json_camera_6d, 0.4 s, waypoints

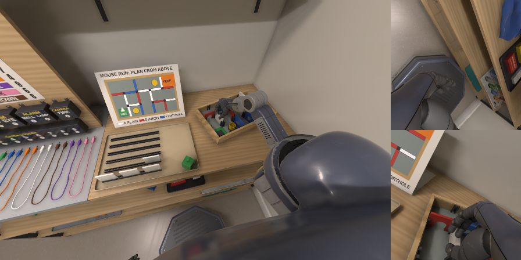R 127 -82 694, -23 56 80, -25 -83 50, 16, tips 15 31 125, 24 62 125, 6 62 125, -10 40 66, -21 39 59. L -256 571 545, 87 -29 40, 31 -31 -90, 96, tips 15 12 123, 21 -106 124, 4 -106 125, -13 -107 122, -28 -104 102. Base. Head -25 52. Camera 1466, 0 -61 -79
{"right": {"position": [0.127, -0.082, 0.694], "rotation": [-0.940, 0.087, -0.329, -0.253, -0.825, 0.505], "gripper": 0.016, "thumb": [0.015, 0.031, 0.125], "index": [0.024, 0.062, 0.125], "middle": [0.006, 0.062, 0.125], "ring": [-0.010, 0.040, 0.066], "little": [-0.021, 0.039, 0.059]}, "left": {"position": [-0.256, 0.571, 0.545], "rotation": [-0.387, -0.904, 0.183, 0.308, -0.314, -0.898], "gripper": 0.096, "thumb": [0.015, 0.012, 0.123], "index": [0.021, -0.106, 0.124], "middle": [0.004, -0.106, 0.125], "ring": [-0.013, -0.107, 0.122], "little": [-0.028, -0.104, 0.102]}, "base": [0.000, 0.000, 0.000], "head": [-0.435, 0.913]}

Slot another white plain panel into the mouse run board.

{"right": {"position": [0.077, -0.050, 0.669], "rotation": [-0.709, 0.464, -0.531, -0.691, -0.608, 0.391], "gripper": 0.017, "thumb": [0.015, 0.031, 0.125], "index": [0.024, 0.062, 0.125], "middle": [0.006, 0.063, 0.125], "ring": [-0.010, 0.040, 0.065], "little": [-0.022, 0.039, 0.059]}, "left": {"position": [-0.257, 0.571, 0.545], "rotation": [-0.384, -0.905, 0.183, 0.317, -0.316, -0.894], "gripper": 0.096, "thumb": [0.015, 0.012, 0.123], "index": [0.021, -0.106, 0.124], "middle": [0.004, -0.106, 0.125], "ring": [-0.013, -0.107, 0.122], "little": [-0.028, -0.104, 0.102]}, "base": [0.000, 0.000, 0.001], "head": [-0.434, 0.913]}
